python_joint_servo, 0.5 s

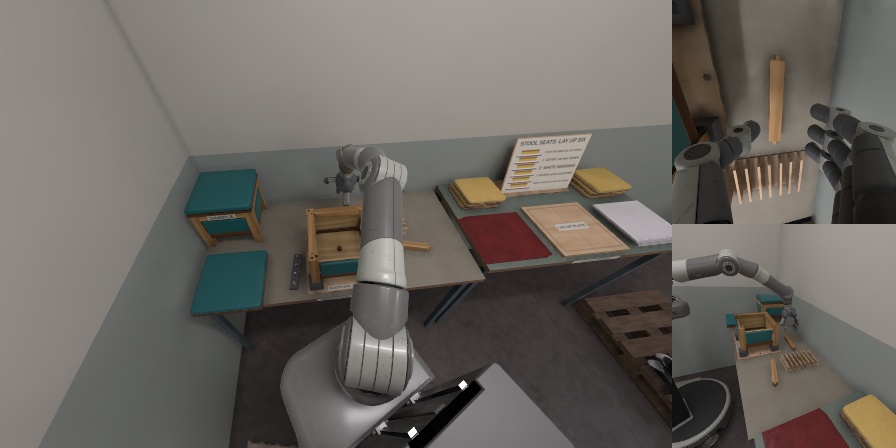R joints 41 69 26 56 -46 57 -2, 740 -387 160, 18 -10 -98, 86 -46 21, 64, tips 0 -44 176, 30 42 178, 0 43 178, -30 43 178. Torso joints 863. Base. Head -32 49. Camera 7 115 969, 56 -34 -75, -52 -85 0
arm.servo_j([0.724, 1.206, 0.449, 0.969, -0.808, 0.994, -0.040])
arm.gripper.move(0.064)
arm.move_thumb(0.000, -0.044, 0.176)
arm.move_index(0.030, 0.042, 0.178)
arm.move_middle(0.000, 0.043, 0.178)
arm.move_ring(-0.030, 0.043, 0.178)
torso.move(0.863)
base.move(0.000, 0.000, 0.000)
head.move(-0.550, 0.855)

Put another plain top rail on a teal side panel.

arm.servo_j([0.710, 1.330, 0.421, 0.910, -0.797, 0.869, 0.004])
arm.move_thumb(0.000, -0.045, 0.175)
head.move(-0.547, 0.855)
